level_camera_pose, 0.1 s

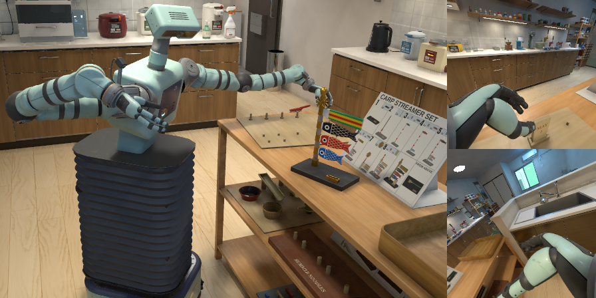R -150 388 1129, 85 39 35, 28 21 -94, 81, tips 13 -10 103, 18 89 104, 3 90 105. L 492 620 2029, 16 70 -70, -97 -1 -23, 24, tips 13 -21 104, 20 -58 105, 5 -58 105. Base. Camera 732, 1 39 92, 100 -3 0
R462597532585539535528521406081t500500500i500500500m500500500 L623655757516570430403499477024t500500500i500500500m500500500 B500500500

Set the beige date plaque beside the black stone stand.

R463597532585539535528521406081 L624659754517570431403500477024m501499500
